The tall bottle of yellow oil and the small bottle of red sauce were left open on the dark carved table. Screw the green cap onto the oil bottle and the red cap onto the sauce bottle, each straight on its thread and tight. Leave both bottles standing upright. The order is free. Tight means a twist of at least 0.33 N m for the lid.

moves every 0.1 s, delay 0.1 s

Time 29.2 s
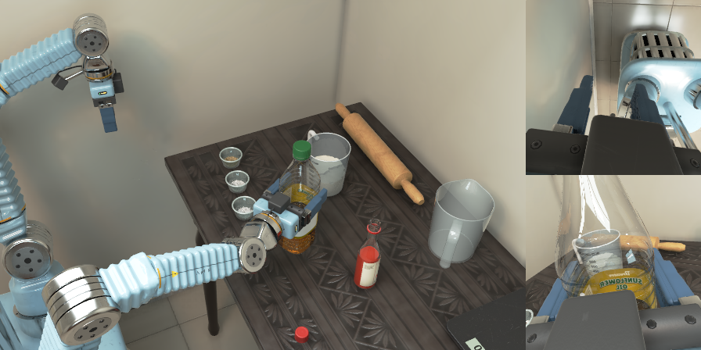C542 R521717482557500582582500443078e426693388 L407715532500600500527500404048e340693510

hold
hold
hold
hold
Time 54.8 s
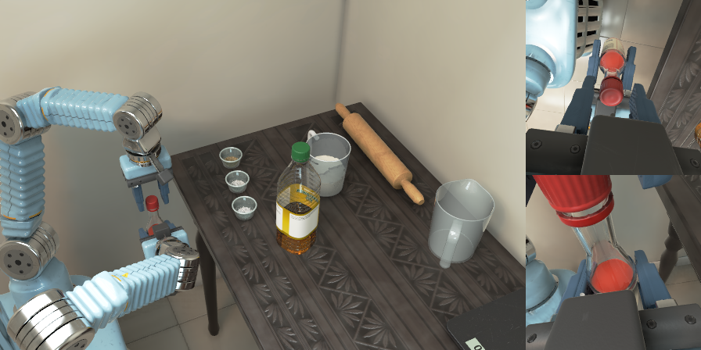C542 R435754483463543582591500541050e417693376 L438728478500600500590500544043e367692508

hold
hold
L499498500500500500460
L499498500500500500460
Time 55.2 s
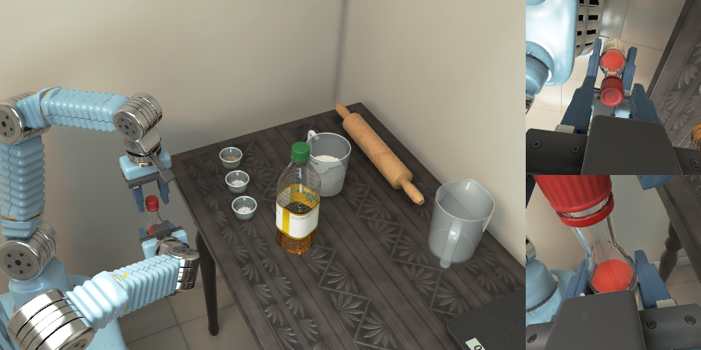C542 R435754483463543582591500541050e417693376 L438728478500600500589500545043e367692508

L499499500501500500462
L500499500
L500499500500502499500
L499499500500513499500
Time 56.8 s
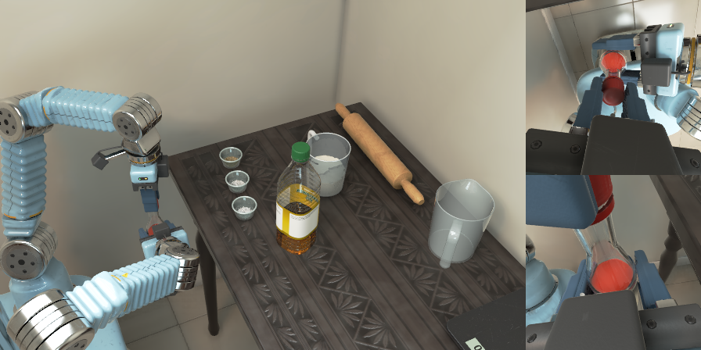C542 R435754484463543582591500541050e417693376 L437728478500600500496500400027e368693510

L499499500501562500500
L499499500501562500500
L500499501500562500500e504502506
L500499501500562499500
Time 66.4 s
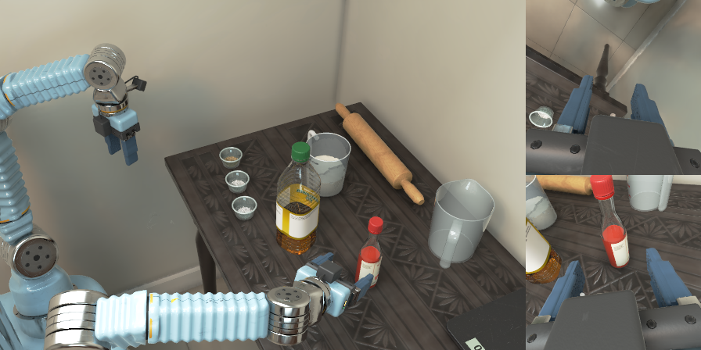C542 R538722428554543573581500441076e427695378 L419717505500600500424500565048e346692507

hold
hold
hold
hold
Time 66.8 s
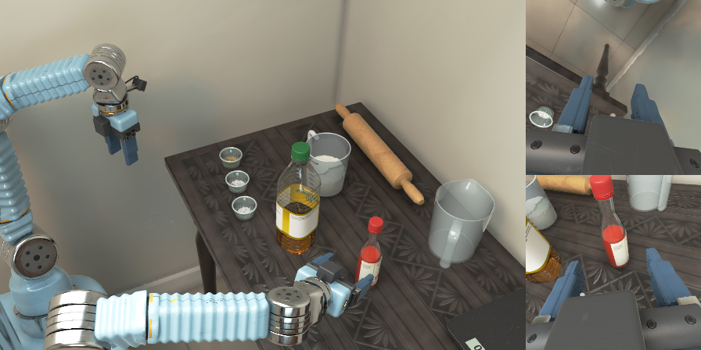C542 R538722428553543573581500441076e427695378 L419717505500600500424500565048e347692507

hold
hold
hold
hold
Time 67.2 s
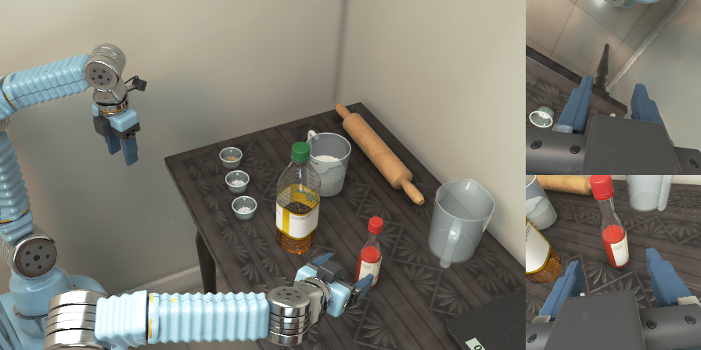C542 R538722428553543573581500441076e427695378 L419717505500600500424500565048e346692507

hold
hold
hold
hold
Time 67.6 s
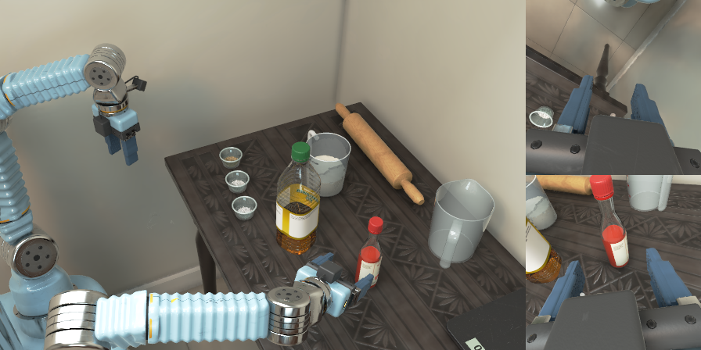C542 R538722428553543573581500441076e427695378 L419717505500600500424500565048e346692507

hold
hold
hold
hold
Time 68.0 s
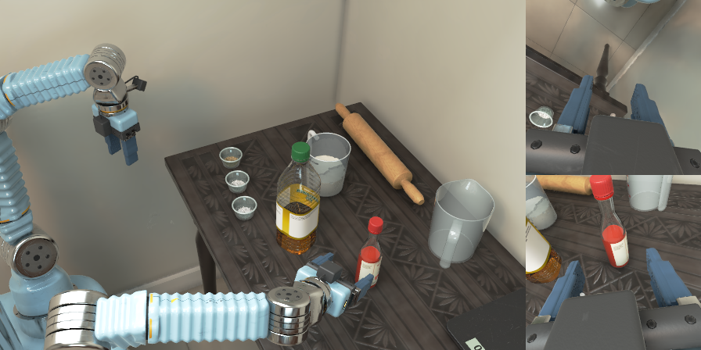C542 R538722428553543573581500441076e427695378 L419717505500600500424500565048e346692507

done
